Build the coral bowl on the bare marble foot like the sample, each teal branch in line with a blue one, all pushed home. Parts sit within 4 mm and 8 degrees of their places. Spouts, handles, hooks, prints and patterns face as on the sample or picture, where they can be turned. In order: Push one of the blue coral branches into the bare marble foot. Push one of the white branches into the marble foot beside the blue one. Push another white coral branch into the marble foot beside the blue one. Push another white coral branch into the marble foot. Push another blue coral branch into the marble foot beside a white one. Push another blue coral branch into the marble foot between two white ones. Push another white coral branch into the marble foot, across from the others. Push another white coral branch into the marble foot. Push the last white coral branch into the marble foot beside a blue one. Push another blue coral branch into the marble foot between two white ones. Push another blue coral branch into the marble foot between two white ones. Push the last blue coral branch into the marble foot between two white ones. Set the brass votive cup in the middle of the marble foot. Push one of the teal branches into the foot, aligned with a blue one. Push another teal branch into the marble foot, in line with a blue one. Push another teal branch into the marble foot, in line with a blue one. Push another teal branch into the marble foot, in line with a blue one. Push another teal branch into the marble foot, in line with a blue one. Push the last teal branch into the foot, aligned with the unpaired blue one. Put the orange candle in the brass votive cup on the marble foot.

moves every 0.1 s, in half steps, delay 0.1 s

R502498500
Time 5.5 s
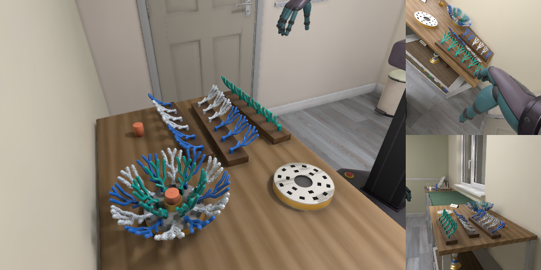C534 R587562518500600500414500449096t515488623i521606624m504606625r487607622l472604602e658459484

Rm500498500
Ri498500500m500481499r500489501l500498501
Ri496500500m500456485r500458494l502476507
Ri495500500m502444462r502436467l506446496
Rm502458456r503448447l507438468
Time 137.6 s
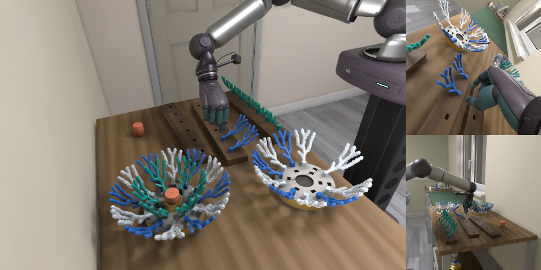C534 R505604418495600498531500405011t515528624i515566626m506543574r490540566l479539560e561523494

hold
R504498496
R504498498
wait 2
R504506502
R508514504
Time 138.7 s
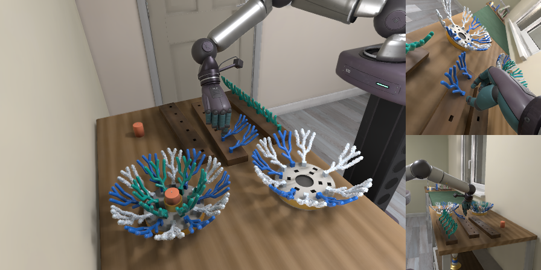C534 R507610419495600498531500405011t515528624i515566626m506543574r490540566l479539560e562526495

R510536506
R506528504t500505500i500494500
Rt500505500i501494500
R502508500t500505500i501494500
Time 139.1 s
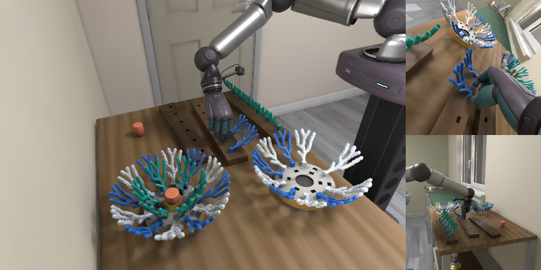C534 R508615419495600498531500405002t515534625i516559626m506543574r490540566l479539560e562529496

Rt500505500
Rt501504498i501495498
Rt501509497i501490496m500500498r500500498l500500498
Rt502514495i503485494m500500497r500500497
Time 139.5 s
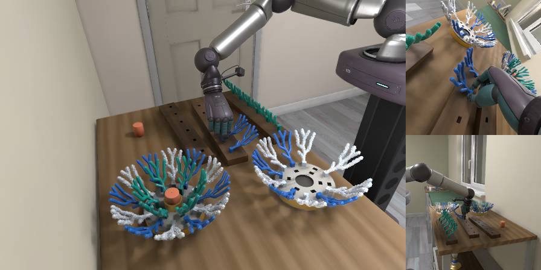C534 R508615419495600498531500405000t515535624i516557626m506543574r490540565l479539559e562529496

R502498500m500500497l501500497
R502494500t501515495m500500497r500500497
R502486500m500500497r500500497l501501497
R502472500t501514495i501485494m500500497
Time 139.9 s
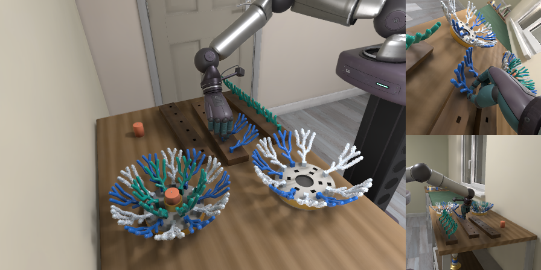C534 R508615419495600498531500405000t515536624i518557626m506544570r490540562l480539556e562529496

R504456498m500500497r500500497l500500498
R510440494500498502500t502514495m500500497l500500498
R520428487500496500500m500500497r500501497l500500498
R537418477500494500500
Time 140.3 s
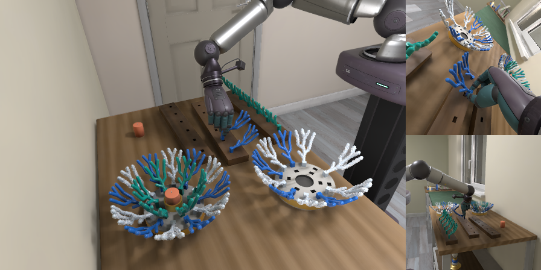C534 R509607419495600498531500405000t515536624i516557626m506544566r491540559l479540553e563524496

R557410462500490498500m500500497l500501498
R581408448502484496500m500501498r499501499e518440498
R600412433502480494500
R616428423502474492500
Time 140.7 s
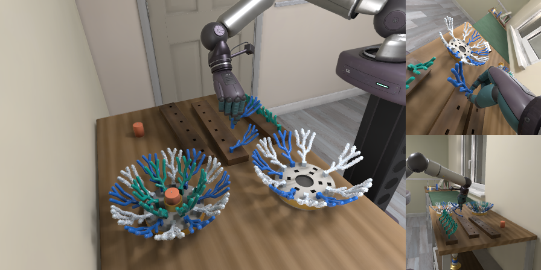C534 R519593412496600498538500407000t515536624i516557626m506545564r490542557l479541551e566514496

R626446416502470490500m500501499r500501499l500501499
R632470414502464490500
R634494414504462488500
R628520418504464490500
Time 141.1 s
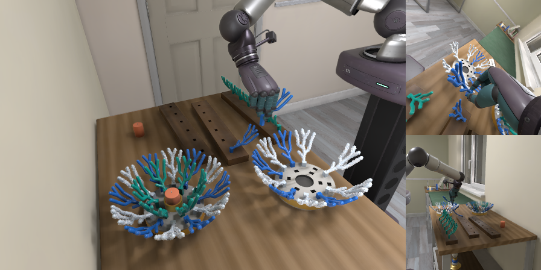C534 R539587398502600500554499416000t515536624i516557626m506546563r490542556l478542551e565508491

R618542423504470492500
R604564431502478494500e455528449
R594578439500484494500e455538451
R581582450500490496500e459540453
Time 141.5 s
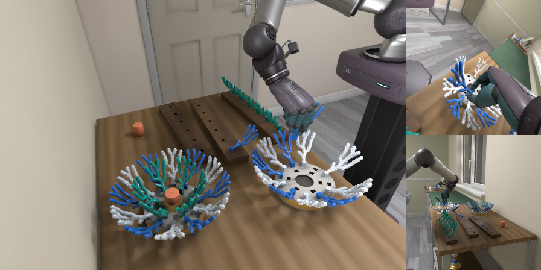C534 R556595387506600502565498424000t515536624i516557626m506546563r490542556l478542551e558511482

R569576456500492498500e463538453
R553558467
R539542477500496500500
R524524487
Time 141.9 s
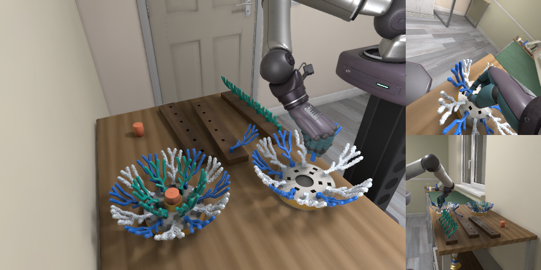C534 R565606381507600503568497426000t515536624i516557626m506546563r490542556l478542551e553516476

hold
R506504498
hold
hold
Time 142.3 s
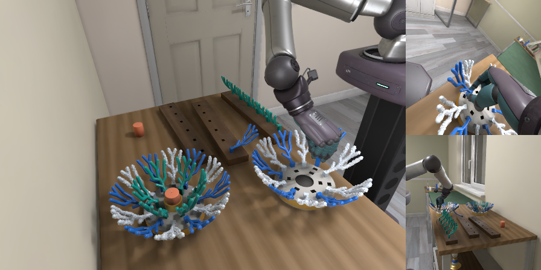C534 R567607380507600503568497427000t515536624i516557626m506546563r490542556l478542551e552516474

hold
R500502502
R500506504498498502500
R500512504498498504500
R500514504
R500514504
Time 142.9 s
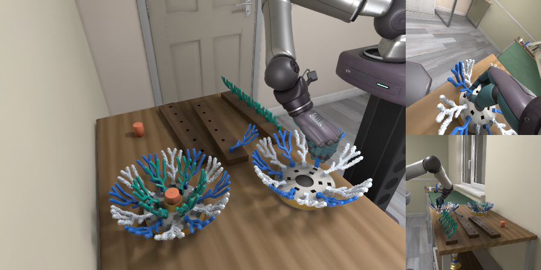C534 R566609381505600502568498427000t515536624i516557626m506546563r490542556l478542551e552517475

R500514502
R500512502
R502510500
hold
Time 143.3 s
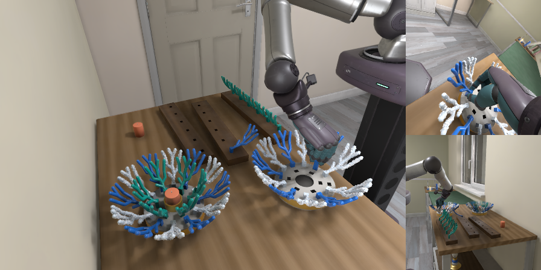C534 R566611381505600502569498427000t515536624i516557626m506546563r490542556l478542551e551518474

hold
hold
R502508502t504521492i504479491l500500501
R500514502t504525490i504476489
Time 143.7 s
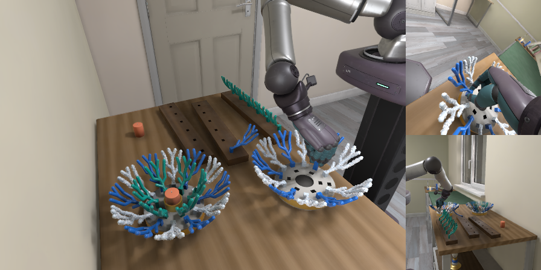C534 R566611381505600502569498427000t515536624i516557625m506546563r490542556l478542551e551518474

R500522502i505476489r500501500
R500528502
R502534502i504475488
R502538504
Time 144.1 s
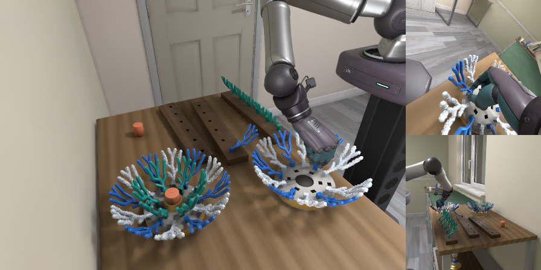C534 R566613381505600502569498427000t515537624i516557625m506546563r490543556l478542551e551520474

R502536504
R502532504
hold
hold
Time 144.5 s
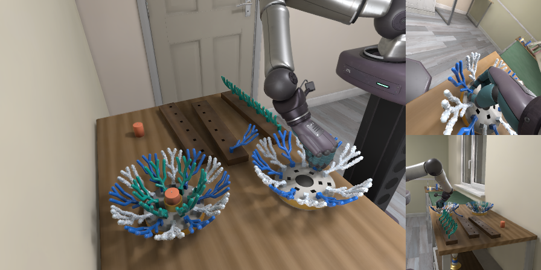C534 R566615381505600501568498427000t515537624i517556625m506546563r490543556l478542551e550521473

R502532504500500500500
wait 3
R502514504
R500498504t502518493i503481492
R500494502t501506498i501493498
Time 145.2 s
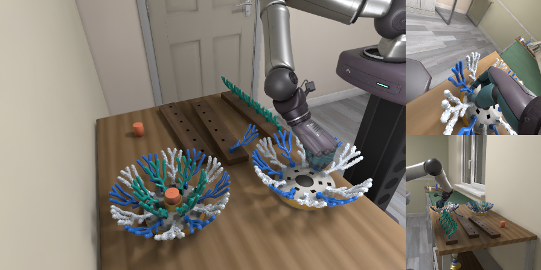C534 R566615381505600501568498427000t515537624i517557625m506546563r490543556l478542551e550521473

Rt500499500i499501500
Rt500497500i499503500
Rt500496500i499503500
hold
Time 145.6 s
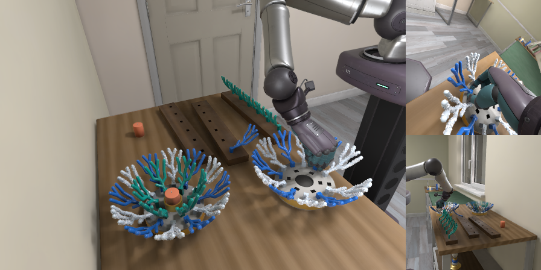C534 R566615381505600501569498427004t515534624i517560626m506546563r490543556l478542551e551520474

Rt500499500
Rt500499500i500501499m500498504r500498503l501498502
Ri499501499m500497505r500499503l500499503
R502500502m500499505r500498507l501498506
Ri499501500m500500503r500500504
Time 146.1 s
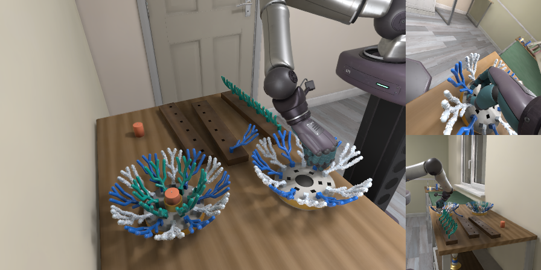C534 R566614381505600501568498427005t516532624i516561625m506543567r490542559l478540554e551520474

Rm500500502r500500504l500500503
Rm500500502r500500502l500500502
Rm500500502l500500502
Rm500500502r500500502
Rm500500502r500499501
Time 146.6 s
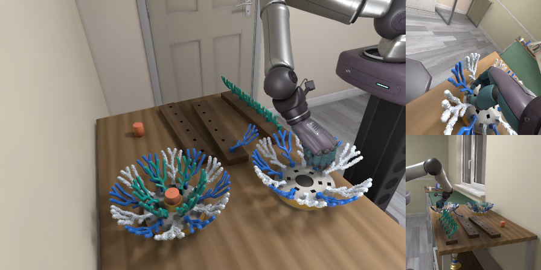C534 R566615381505600501568498427006t516532624i515562625m506543570r490541565l478539559e551520474

Rm500500502r500499501
Rm500500502
Rm500500502
Rm500500502
Rm500501502
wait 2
R500492502
R500484502
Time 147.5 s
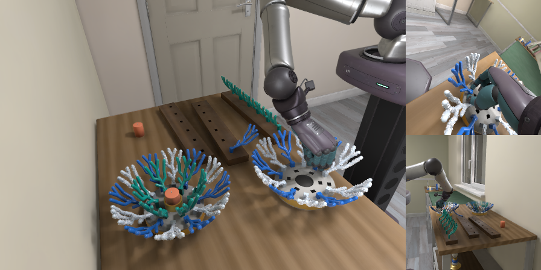C534 R566614381505600501568498427006t516532624i515562625m507544574r490540566l478539559e551520474

R492468504500502500500
R482452508500504502500t500496500i500503500
R464432515500508502500
R445418524498510502500e531464543
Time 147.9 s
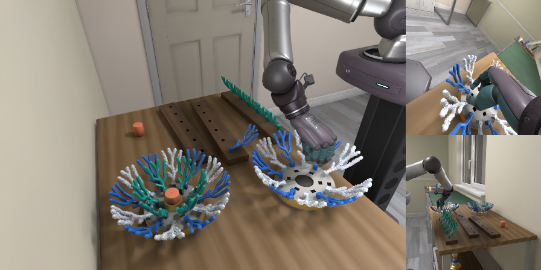C534 R563608382504600501567498426010t515529624i515564625m507544575r490540566l478539559e553516476

R419414534498516502500r500500501e535470549
R397420543498522504500e535476549
R379436549498532506500
R369456554496538508500
